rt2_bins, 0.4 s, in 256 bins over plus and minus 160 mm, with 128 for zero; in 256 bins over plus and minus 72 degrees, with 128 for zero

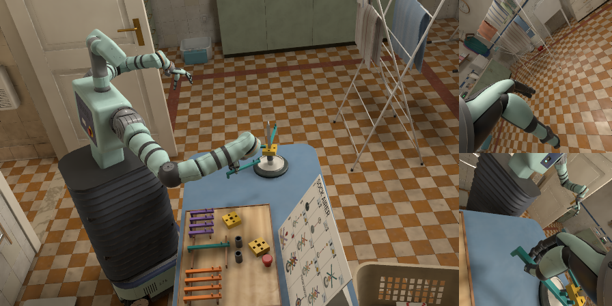R 341 -512 148, 0 0 -100, 2 100 0, 7, tips 14 29 104, 20 48 105, 5 48 105. L 506 240 150, 0 0 -100, -100 0 0, 81, tips 13 10 103, 18 -89 104, 3 -90 105. Base. Camera -290 -1672 1256, 37 70 -61, 84 -54 -10

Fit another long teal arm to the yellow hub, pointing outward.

0 170 117 130 129 127 111 255 128 128 128 128 128 128 128 128 128 128 128 128 128 128 128 0 128 128 128 128 128 128 128 128 128 128 128 128
